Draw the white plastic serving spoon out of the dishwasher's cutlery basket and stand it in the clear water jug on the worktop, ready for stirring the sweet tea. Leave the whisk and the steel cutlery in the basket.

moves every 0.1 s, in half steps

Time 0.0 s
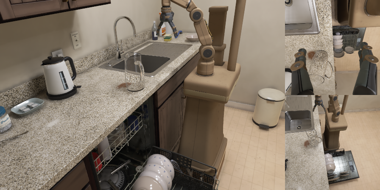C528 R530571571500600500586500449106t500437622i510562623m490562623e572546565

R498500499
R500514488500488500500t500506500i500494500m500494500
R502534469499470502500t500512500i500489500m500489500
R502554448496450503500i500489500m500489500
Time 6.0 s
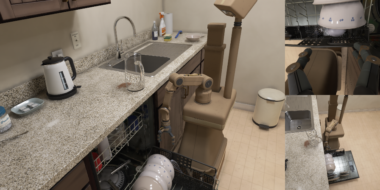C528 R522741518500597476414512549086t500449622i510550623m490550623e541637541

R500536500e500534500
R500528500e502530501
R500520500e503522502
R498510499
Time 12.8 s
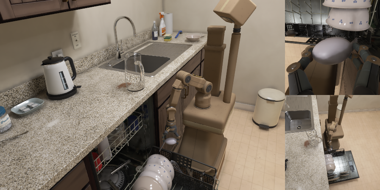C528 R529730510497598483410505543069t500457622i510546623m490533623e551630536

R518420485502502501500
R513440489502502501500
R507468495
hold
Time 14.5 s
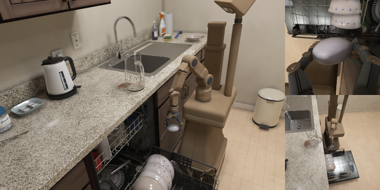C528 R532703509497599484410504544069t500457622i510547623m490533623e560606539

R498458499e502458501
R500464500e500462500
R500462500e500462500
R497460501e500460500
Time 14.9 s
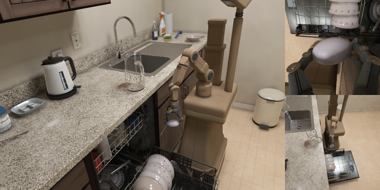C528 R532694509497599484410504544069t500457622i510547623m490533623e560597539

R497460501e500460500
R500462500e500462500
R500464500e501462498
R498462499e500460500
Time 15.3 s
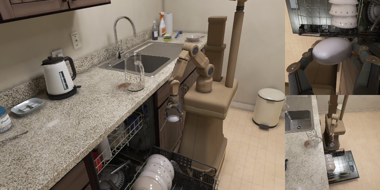C528 R532685509497599484410504544069t500457622i510547623m490533623e560589539

R498462499e500460500
R498462499e500460500
R499462502e500460500
R499458502e502458501
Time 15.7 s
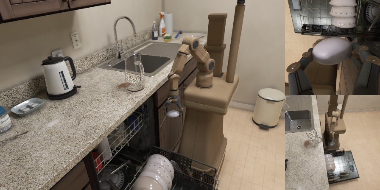C528 R532676509497599484410504544069t500457622i510547623m490533623e560580539

R498458499e502458501
R498462499e500460500
R499464502e500462500
R499462502e500462500
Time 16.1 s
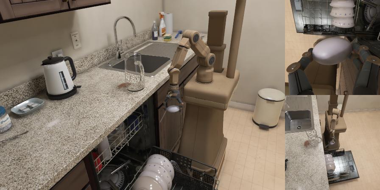C528 R532667509497599484410504544069t500457622i510547623m490533623e560571539

R498462499e500460500
R498462499e498460499
R498458499e500458500
R497458501e500458500
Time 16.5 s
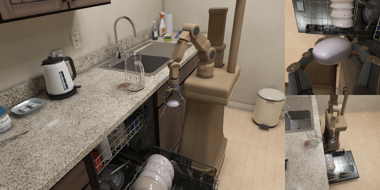C528 R532658509497599484410504544069t500457622i510547623m490533623e560562539

R497458501e500458500
R500458500e502458501
R500460500e502460501
R498462499e500460500
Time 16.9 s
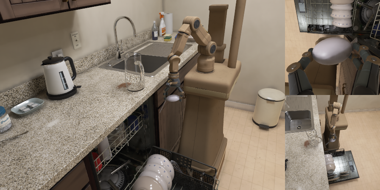C528 R532649509497599484410504544069t500457622i510547623m490533623e560553539

R497460501e500460500
R497462501e500460500
R500460500e500460500
R500460500e500460500
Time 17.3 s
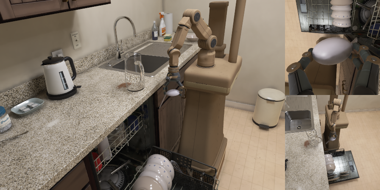C528 R532640509497599484410504544069t500457622i510547623m490533623e560544539

R497460501e500460500
R497460501e500460500
R498462499e500460500
R498462499e500460500
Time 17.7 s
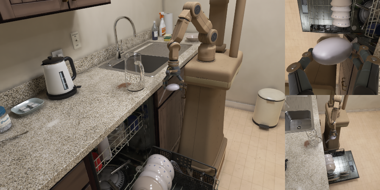C528 R532631509497599484410504544069t500457622i510547623m490533623e560535539

R498462499e500460500
R499460502e500460500
R499462502e500460500
R498468499e497464496
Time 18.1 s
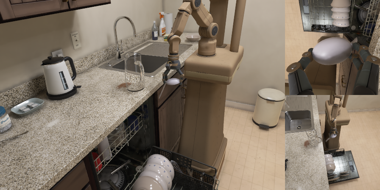C528 R532623509497599484410504544069t500457622i510547623m490533623e560526539

R498476499e496470495
R497482501e498480499
R497488501e500488500
hold
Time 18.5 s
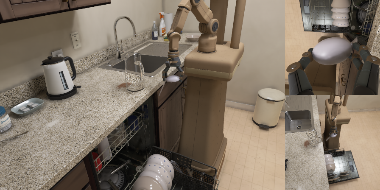C528 R532620509497599484410504544069t500457622i510547623m490533623e559521538

R500498500
hold
hold
R497478496492510498500
R495454493485522494500
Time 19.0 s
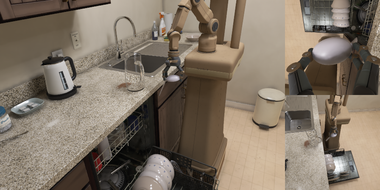C528 R532618508497598482412506547069t500457622i510547623m490533623e560520539

R492428491479532488500
R488410489474540485500
R482400492469542485500
R478394494469542485500
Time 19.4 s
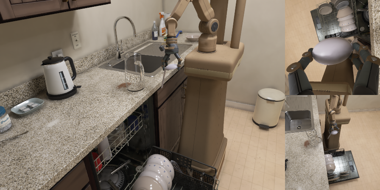C528 R529599506498593464429524567069t500457622i510547623m490533623e566513548

R474394497469540485500
R470394499471540486500
R468396505473538487500
R465396505474536490500
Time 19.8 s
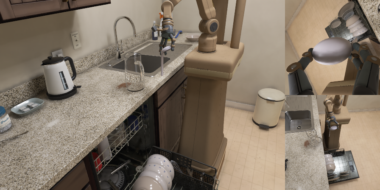C528 R523575506493583445455546577069t500457622i510547623m490533623e573508556

R461398508475534491500
R457400515478530494500
R449406522483526502500
R440416528491524508500
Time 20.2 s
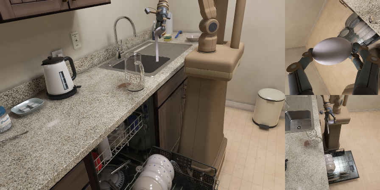C528 R514553509481574435474560576069t500457622i510547623m490533623e576507559

R427440539503520515500
R419468546512516520500
R427498539514512517500
R446518531514508512500
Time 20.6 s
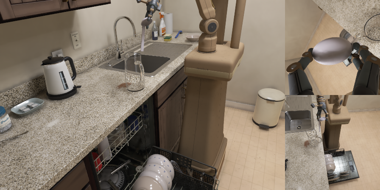C528 R499545518465574443477553582069t500457622i510547623m490533623e571509560

R470516517
R488506505503502502500
hold
hold
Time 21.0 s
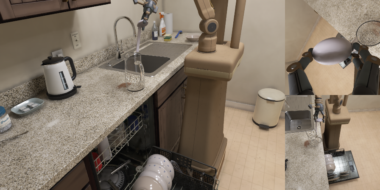C528 R495547521462575446477549584069t500457622i510547623m490533623e569509559

R489514508505500503500
R477528517510500503500
R468544521507504499500
R462558522503510495500
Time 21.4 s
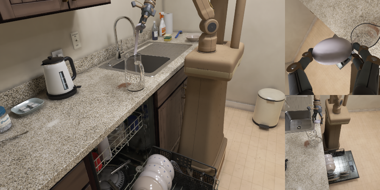C528 R491553524461577450478545587069t500457622i510547623m490533623e566511560

R460564521497516489500
R461566520493520484500
R466564515489522482500
R469558515487522481500
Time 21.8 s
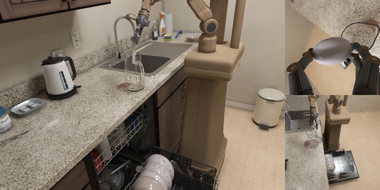C528 R483567528463579451495551586069t500457622i510547623m490533623e557516560

R472554514487522481500
R474552513488522484500
R478546511491520488500
R482536508494516490500
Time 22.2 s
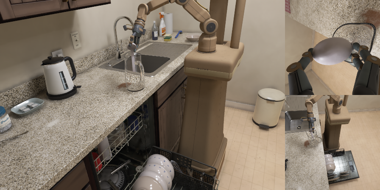C528 R478579531465579449515558580069t500457622i510547623m490533623e550522562

R488524505495510493500
R492514502496508495500
R495508502499504497500
hold
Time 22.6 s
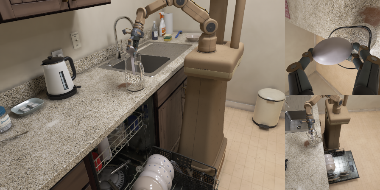C528 R476583532465579449523560577069t500457622i510547623m490533623e547525562

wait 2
Rt500506500i500493500m500497500
Rt500501500i500500501m500499500
Rt500499500i500501500m500501500
Rt500498500i500501500m500502500
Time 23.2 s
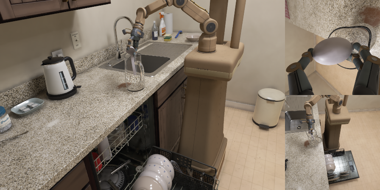C528 R476583532465579449523559577071t500456622i510548623m490534623e547525562

Rt500498500i500502500m500502500
Rt500497500i500503500m500503500
Rt500492500i500507500m500513500
Rt500494500i500505500m500515500
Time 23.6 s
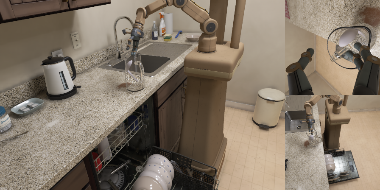C528 R476583532465579449523559577077t500453622i510551623m490538623e547525562

Rt500496500
Ri500504500
hold
Ri500505499
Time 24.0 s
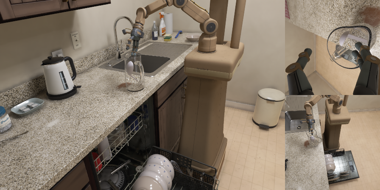C528 R476583532465579450523559577088t500449622i510553624m490549623e547525562

R503492504
R506476510m500503499
R510456519
R516440525i500500499m500501500
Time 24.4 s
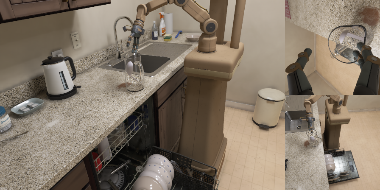C528 R477577534465579450523559577091t500449622i510556623m490551623e549522563

R518430526i500496500
R519428524i500495500
R517438523i500495500m500499500
R513452519
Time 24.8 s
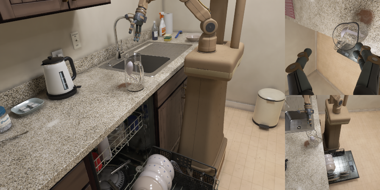C528 R481562540465579450523559577089t500448622i510552623m490551623e554518565

R508470511
R501488503
R498498499
hold
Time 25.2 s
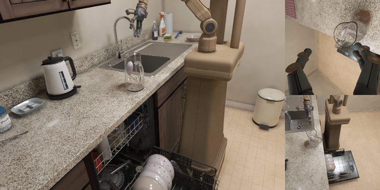C528 R482558542465579450523559577087t500448622i510550623m490550623e555517566

hold
hold
hold
hold
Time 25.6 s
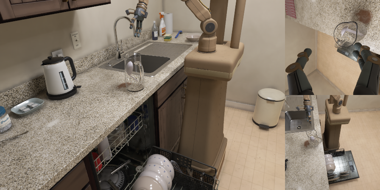C528 R482558542465579450523559577087t500448622i510550623m490550623e555517566

hold
hold
hold
hold
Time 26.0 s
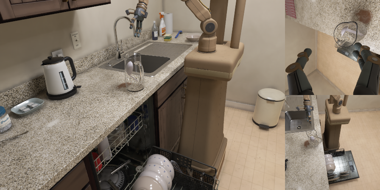C528 R482558542465579450523559577087t500448622i510550623m490550623e555517566

done
